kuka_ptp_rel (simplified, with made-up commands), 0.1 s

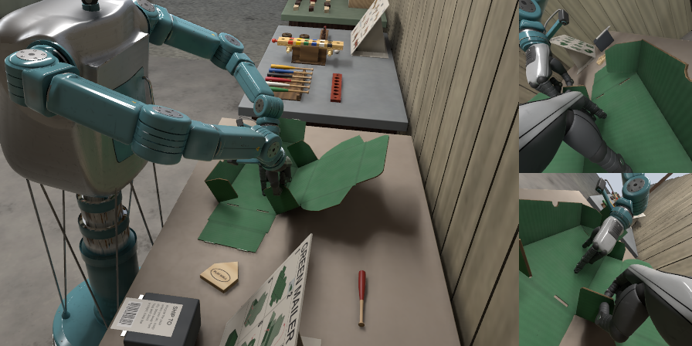R joints 89 18 -109 78 93 -29 -24, 536 7 70, 16 -3 -99, 19 98 0, 0, tips 17 37 106, 19 51 109, 6 45 63. L joints 64 43 -84 92 86 -39 -34, 465 122 15, 1 -3 -100, -27 96 -3, 64, tips 15 11 123, 16 -92 127, 6 -45 63. Torso joints 305. Base. Camera 686 -1021 777, -17 83 -53, 98 22 3

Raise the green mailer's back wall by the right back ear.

R: PTP_REL {A1 0.83, A2 -0.32, A3 -1.78, A4 2.12, A5 -5.90, A6 1.07, A7 10.76}
L: PTP_REL {A1 0.03, A2 -0.05, A3 -0.01, A4 -0.01, A5 -0.05, A6 -0.03, A7 0.07}
L: GRIP(50.1)
L: SET_thumb({thumb_x -0.3, thumb_y 3.2, thumb_z -0.5})
L: SET_index({index_x 0.0, index_y -3.1, index_z -0.5})
